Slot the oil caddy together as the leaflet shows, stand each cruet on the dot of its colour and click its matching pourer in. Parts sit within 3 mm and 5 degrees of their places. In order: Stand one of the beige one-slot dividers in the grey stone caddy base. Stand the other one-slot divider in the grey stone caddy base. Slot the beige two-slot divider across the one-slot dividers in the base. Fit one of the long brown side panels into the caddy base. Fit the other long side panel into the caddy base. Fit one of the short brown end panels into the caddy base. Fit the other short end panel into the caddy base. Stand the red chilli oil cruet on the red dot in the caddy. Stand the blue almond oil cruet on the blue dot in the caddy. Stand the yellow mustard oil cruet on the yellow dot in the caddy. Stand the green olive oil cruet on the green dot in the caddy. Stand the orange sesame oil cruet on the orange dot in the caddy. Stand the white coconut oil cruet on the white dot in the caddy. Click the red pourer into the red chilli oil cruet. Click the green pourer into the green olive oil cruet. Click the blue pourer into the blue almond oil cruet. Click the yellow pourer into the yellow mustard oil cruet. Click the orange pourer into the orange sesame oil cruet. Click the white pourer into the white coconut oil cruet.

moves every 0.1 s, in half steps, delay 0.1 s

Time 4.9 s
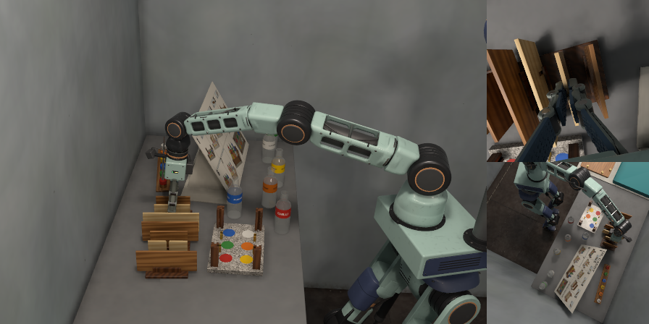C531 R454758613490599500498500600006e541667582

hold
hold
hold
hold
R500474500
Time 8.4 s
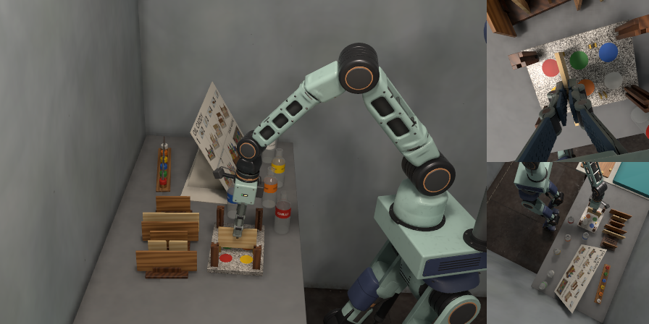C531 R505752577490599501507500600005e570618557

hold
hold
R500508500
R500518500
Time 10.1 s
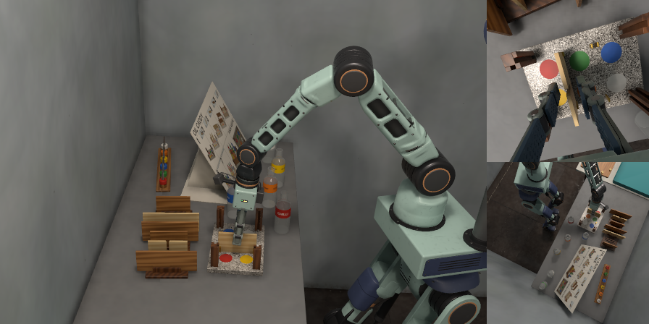C531 R505755577489599501507500600030e568620557

R468442497499498497500
R440452492500496496500
R419470487501494494500
R407480484501494494500
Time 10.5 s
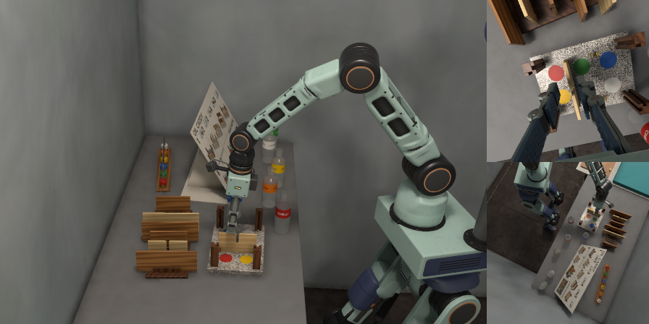C531 R498744576491600500506500600030e570618556

R402488485501496494500
R402494485500496496500
R403498483500496496500
R401500482500494496500
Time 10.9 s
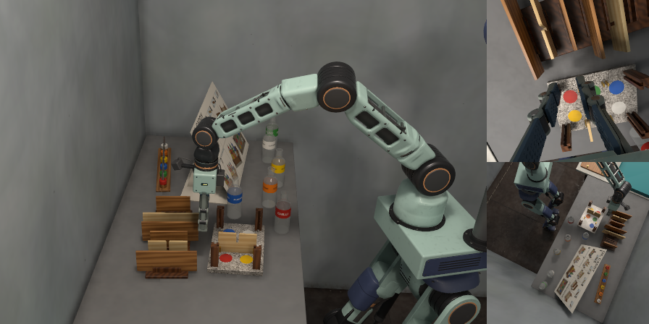C531 R477741572496600500502500600030e557631555

R411510484
R427522487500496500500
R457528493500496500500
R479528498
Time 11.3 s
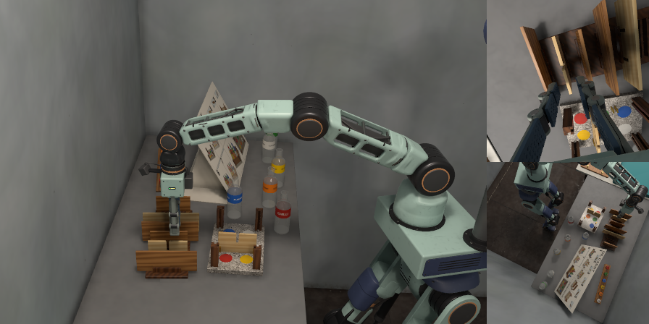C531 R459743569500600501498499600030e544653557

R492514499499500502500
hold
R500500500
hold
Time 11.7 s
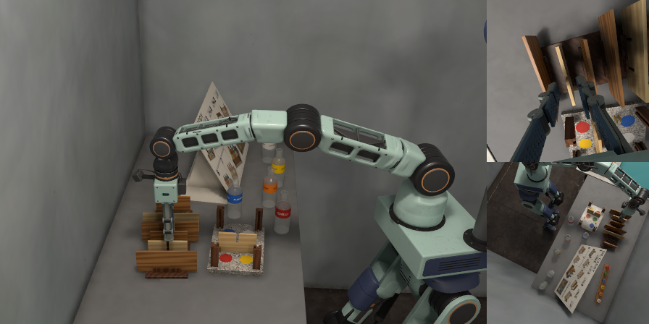C531 R456747569501600501498499600030e541658558

R498504499
R494526498
R490550498
R492554499
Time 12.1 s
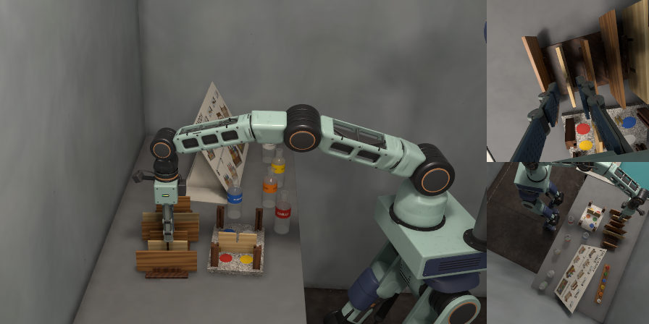C531 R456749568500600501498499600030e541660558

R497542501
R499520502
R499506502
R500500500
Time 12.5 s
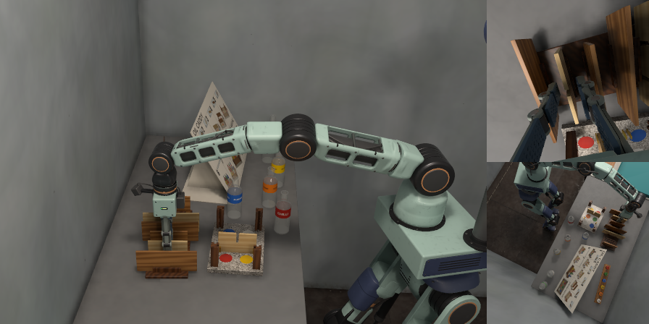C531 R455758568501600501498499600030e539666559

hold
R500498500500502500470
hold
R500500500
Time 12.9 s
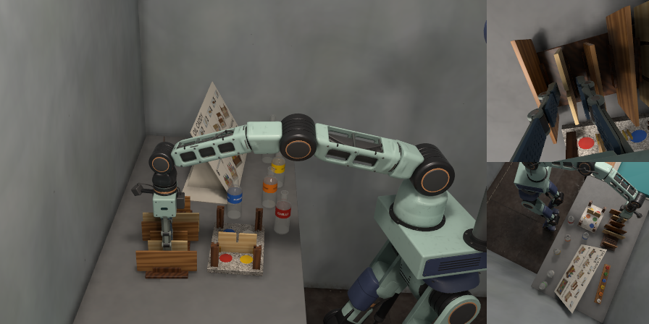C531 R455758568500600500498500600029e539665559

hold
hold
hold
hold
